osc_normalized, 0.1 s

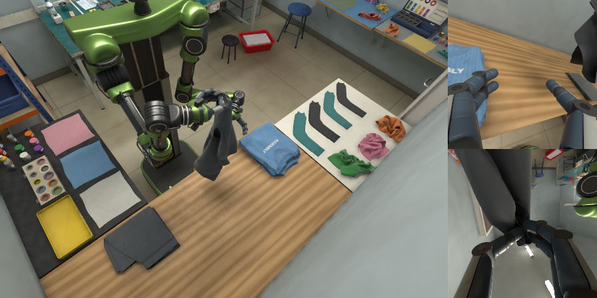R 534 -14 1544, -25 95 -21, -97 -26 0, 0, tips 0 -6 142, 12 10 146, -12 10 146. L 428 261 989, 85 -39 -34, -29 -90 32, 79, tips 0 49 145, 12 -47 146, -12 -47 146. Base. Camera 982 -423 2160, -37 39 -84, 65 76 7

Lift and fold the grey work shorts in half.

[0.000, 0.000, 0.000, 0.000, 0.000, 0.000, 1.00, 0.000, 0.000, 0.000, 0.000, 0.000, 0.000, 0.000, 0.000, 0.000, 0.000, 0.000, 0.000, 0.000, 0.000, 0.000, -0.26, 0.000, 0.000, 0.000, 0.000, 0.000, 0.000, 0.000, 0.000, 0.000, 0.000, 0.000, 0.000]
